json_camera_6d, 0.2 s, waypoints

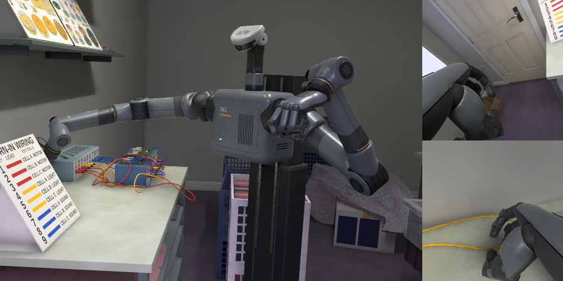R -707 160 1759, -21 97 -11, -68 -7 73, 10, tips 17 28 107, 26 65 109, 6 44 75, -13 40 67. L 183 0 1073, -20 98 4, 79 14 59, 10, tips 18 -28 107, 26 -65 109, 6 -44 75, -13 -40 67. Base. Camera 1307, 4 -99 -16
{"right": {"position": [-0.707, 0.160, 1.759], "rotation": [-0.699, -0.228, -0.677, -0.682, -0.069, 0.728], "gripper": 0.010, "thumb": [0.017, 0.028, 0.107], "index": [0.026, 0.065, 0.109], "middle": [0.006, 0.044, 0.075], "ring": [-0.013, 0.040, 0.067]}, "left": {"position": [0.183, 0.000, 1.073], "rotation": [-0.574, -0.152, 0.805, 0.793, 0.141, 0.592], "gripper": 0.010, "thumb": [0.018, -0.028, 0.107], "index": [0.026, -0.065, 0.109], "middle": [0.006, -0.044, 0.075], "ring": [-0.013, -0.040, 0.067]}, "base": [0.000, 0.000, 0.000]}

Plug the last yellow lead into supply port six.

{"right": {"position": [-0.707, 0.165, 1.760], "rotation": [-0.696, -0.234, -0.679, -0.684, -0.072, 0.726], "gripper": 0.011, "thumb": [0.017, 0.027, 0.107], "index": [0.026, 0.065, 0.109], "middle": [0.006, 0.044, 0.075], "ring": [-0.013, 0.040, 0.067]}, "left": {"position": [0.184, 0.000, 1.073], "rotation": [-0.574, -0.152, 0.804, 0.793, 0.141, 0.593], "gripper": 0.010, "thumb": [0.017, -0.028, 0.107], "index": [0.025, -0.065, 0.108], "middle": [0.006, -0.044, 0.074], "ring": [-0.013, -0.040, 0.066]}, "base": [0.000, 0.000, 0.000]}
